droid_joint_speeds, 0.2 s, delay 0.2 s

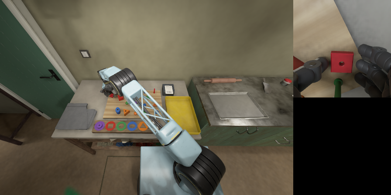R joints -41 72 -6 51 7 57 -24, 760 567 39, 0 1 -100, 51 86 1, 50, tips 0 -37 176, 30 37 178, 0 36 178, -30 37 178. Torso joints 630. Base. Camera 16 203 925, 62 0 -78, 0 -100 0

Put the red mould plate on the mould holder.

[0.00, 0.01, 0.00, 0.00, 0.00, -0.01, 0.00, 0.71, 0.000, 0.029, -0.001, 0.000, -0.031, -0.001, 0.000, -0.029, -0.001, 0.000, -0.027, 0.000, 0.000, 0.000, 0.000, 0.00]
